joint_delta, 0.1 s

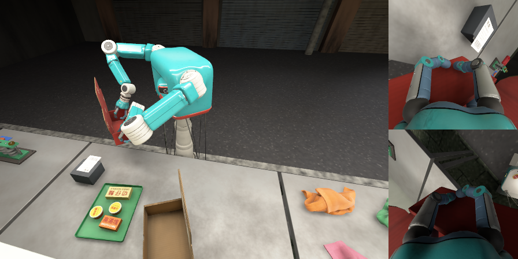R joints 92 46 -121 129 31 -63 -10, 407 -185 948, 53 2 -85, -62 70 -37, 13, tips 0 -3 121, 16 0 118, 0 24 120, -21 0 121. L joints 69 33 -90 119 33 -86 -28, 412 84 947, 55 -2 -83, 60 71 38, 12, tips 0 9 118, 15 0 117, 0 -16 119, -15 0 123. Torso joints 554. Base. Camera 348 949 1619, -33 -71 -62, -90 43 -1

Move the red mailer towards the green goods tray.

R500502501499502499502487t499512492i500500500m498498499r520489489 L501497500496506488504488t500495497i500500500m502508496r525505484 B497496549
